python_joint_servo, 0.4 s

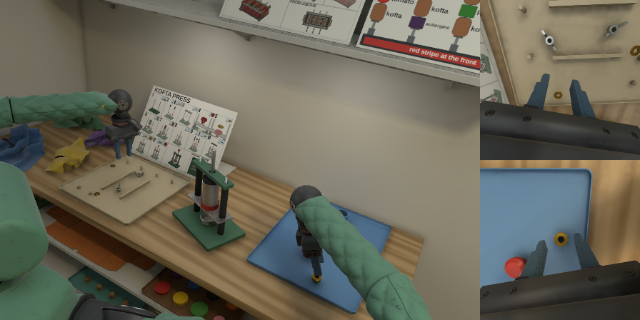R joints 32 110 -26 126 91 -97 -57, 471 -646 68, -5 -34 -94, -99 14 1, 44. L joints 109 29 -101 84 -70 89 -76, 864 87 87, -4 -5 -100, -78 62 0, 35. Torso joints 385. Base. Camera -399 -463 843, 87 7 -48, 14 -98 11
right.servo_j([0.551, 1.921, -0.457, 2.201, 1.586, -1.685, -0.992])
right.gripper.move(0.044)
left.servo_j([1.904, 0.513, -1.766, 1.461, -1.221, 1.559, -1.321])
left.gripper.move(0.035)
torso.move(0.385)
base.move(0.000, 0.000, 0.000)

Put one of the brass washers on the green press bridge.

right.servo_j([0.552, 1.922, -0.459, 2.201, 1.586, -1.684, -0.993])
left.servo_j([1.882, 0.558, -1.800, 1.434, -1.301, 1.542, -1.384])
base.move(0.000, 0.000, 0.001)
